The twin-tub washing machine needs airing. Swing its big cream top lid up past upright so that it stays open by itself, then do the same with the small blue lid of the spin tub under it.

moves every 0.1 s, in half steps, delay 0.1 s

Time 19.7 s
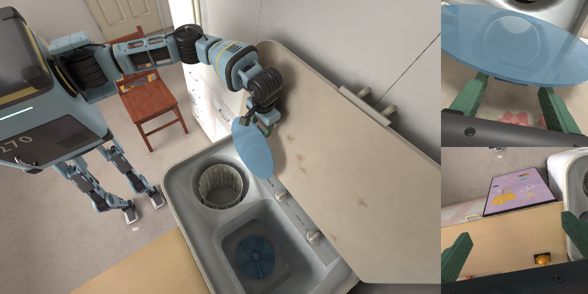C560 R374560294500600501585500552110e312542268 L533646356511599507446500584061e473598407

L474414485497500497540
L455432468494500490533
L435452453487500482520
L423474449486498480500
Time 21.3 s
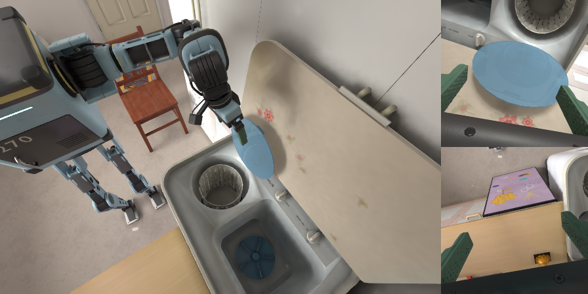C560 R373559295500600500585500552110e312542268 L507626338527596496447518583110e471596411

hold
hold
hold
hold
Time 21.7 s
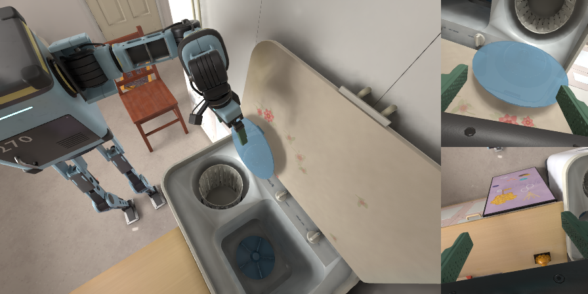C560 R373559295500600500585500552110e312542268 L507626338527596496447518583110e471596411

done
